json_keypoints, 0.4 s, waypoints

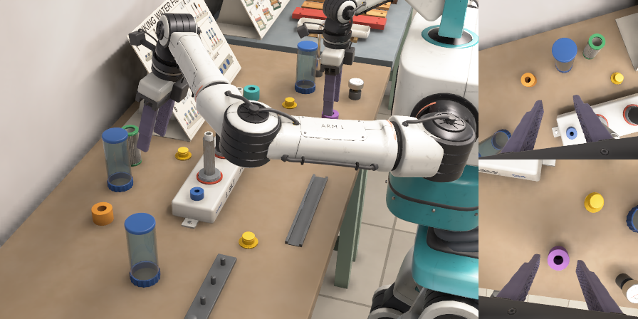R 335 -321 918, 0 0 -100, 1 -100 0, 67. L 614 144 1038, 28 -3 -96, -12 -99 0, 55. Base. Camera 51 1238 1807, 27 -78 -56, -95 -32 0
{"right": {"points": [334.6, -320.8, 1038.3, 333.9, -277.7, 918.2, 335.1, -364.5, 918.4]}, "left": {"points": [580.3, 147.5, 1153.0, 609.4, 106.5, 1037.6, 618.3, 181.5, 1038.0]}, "base": [0.0, 0.0, 0.000]}

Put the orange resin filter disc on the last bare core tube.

{"right": {"points": [334.7, -320.8, 1038.2, 334.0, -277.8, 918.0, 335.2, -364.5, 918.3]}, "left": {"points": [635.2, 204.2, 1117.6, 678.2, 161.2, 1005.5, 678.6, 247.7, 1005.8]}}
